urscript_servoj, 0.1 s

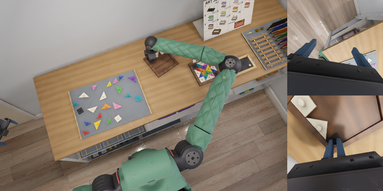R joints 116 51 -122 101 -76 76 -37, 792 -325 827, 0 0 -100, -99 15 0, 11. L joints 132 87 -106 109 -79 114 -108, 559 631 1044, 0 0 -100, 74 -67 0, 110. Torso joints 461. Camera 102 7 2222, 30 -12 -95, -38 -92 -1
servoj([2.0202, 0.8818, -2.1292, 1.7620, -1.3280, 1.3209, -0.6537]) # right
rq_move(230) # right
servoj([2.3107, 1.5220, -1.8436, 1.9064, -1.3788, 1.9919, -1.8863]) # left
rq_move(0) # left
set_torso([0.461])

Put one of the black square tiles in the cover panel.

servoj([2.0231, 0.8720, -2.1403, 1.7561, -1.3233, 1.3108, -0.6553]) # right
rq_move(255) # right
servoj([2.3099, 1.5230, -1.8443, 1.9073, -1.3797, 1.9903, -1.8867]) # left
set_torso([0.462])
